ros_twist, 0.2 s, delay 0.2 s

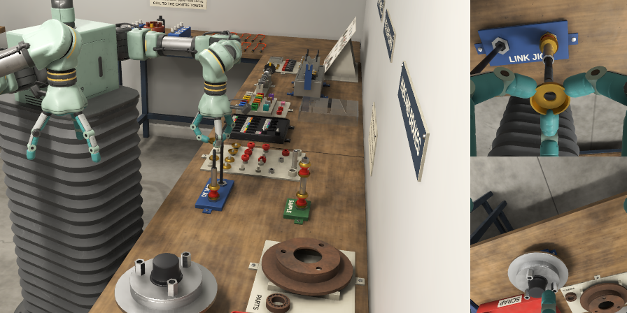R 383 -369 284, 0 0 -100, 55 84 0, 142, tips 0 -82 147, 71 41 147, -71 41 147. L 520 36 183, 0 0 -100, 66 -75 0, 28, tips 0 23 132, 19 -10 131, -20 -10 131. Base. Camera 1246 -1190 776, -43 81 -40, 87 49 3

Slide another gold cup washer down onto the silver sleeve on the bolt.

right_twist: {linear: {x: 0.000, y: 0.000, z: 0.000}, angular: {x: 0.00, y: 0.00, z: 0.00}}
right_gripper: {position: 0.142}
right_thumb: {thumb_x: 0.000, thumb_y: 0.000, thumb_z: 0.000}
right_index: {index_x: 0.000, index_y: 0.000, index_z: 0.000}
right_middle: {middle_x: 0.000, middle_y: 0.000, middle_z: 0.000}
left_twist: {linear: {x: -0.003, y: -0.001, z: -0.061}, angular: {x: 0.00, y: 0.00, z: 0.00}}
left_gripper: {position: 0.013}
left_thumb: {thumb_x: 0.000, thumb_y: 0.000, thumb_z: 0.000}
left_index: {index_x: 0.000, index_y: 0.000, index_z: 0.000}
left_middle: {middle_x: 0.000, middle_y: 0.000, middle_z: 0.000}
cmd_vel: {linear: {x: 0.000, y: 0.000}, angular: {z: 0.00}}
